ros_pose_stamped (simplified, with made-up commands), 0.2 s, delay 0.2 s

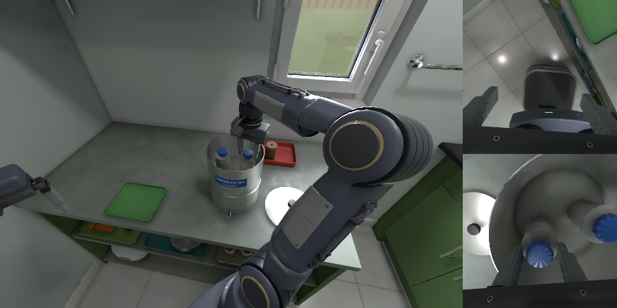R 337 -416 236, 0 0 -100, 93 36 0, 44. L 429 121 312, 0 0 -100, 0 -100 0, 110. Base. Head -43 42. Camera 33 -58 653, 55 -50 -67, -68 -74 0
right_pose: {position: {x: 0.3372, y: -0.4156, z: 0.2362}, orientation: {x: 0.566, y: 0.824, z: 0.000, w: 0.002}}
right_gripper: {position: 0.0445}
left_pose: {position: {x: 0.4288, y: 0.1212, z: 0.3116}, orientation: {x: -1.000, y: 0.000, z: 0.001, w: 0.001}}
left_gripper: {position: 0.1100}
base: {forward: 0.0000, left: 0.0000, turn_left: 0.000}
head: {pan: -0.744, tilt: 0.732}

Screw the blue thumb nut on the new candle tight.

right_pose: {position: {x: 0.3373, y: -0.4156, z: 0.2364}, orientation: {x: 0.567, y: 0.824, z: 0.000, w: 0.000}}
right_gripper: {position: 0.0225}
left_pose: {position: {x: 0.4288, y: 0.1215, z: 0.3116}, orientation: {x: -1.000, y: 0.000, z: 0.001, w: 0.000}}
base: {forward: 0.0001, left: -0.0001, turn_left: 0.001}
